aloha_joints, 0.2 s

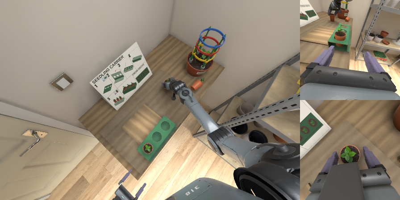R joints 5 13 -1 71 -3 -40 20, 570 -371 89, 60 -14 -79, -24 -97 -1, 80. L joints 20 47 -128 92 53 21 -149, 117 104 122, 36 -89 -28, -93 -38 1, 94. Torso joints 771. Base. Head -28 69. Camera 210 -26 958, 32 -17 -93, -46 -89 0
[0.355, 0.821, -2.239, 1.605, 0.921, 0.373, -2.595, 1.00, 0.095, 0.221, -0.020, 1.240, -0.050, -0.694, 0.357, 0.85, 0.771, 0.000, 0.000, 0.000, -0.482, 1.198]

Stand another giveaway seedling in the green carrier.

[0.355, 0.821, -2.239, 1.605, 0.920, 0.374, -2.595, 1.00, 0.100, 0.220, -0.022, 1.229, -0.049, -0.688, 0.356, 0.85, 0.771, 0.000, 0.000, 0.000, -0.481, 1.198]
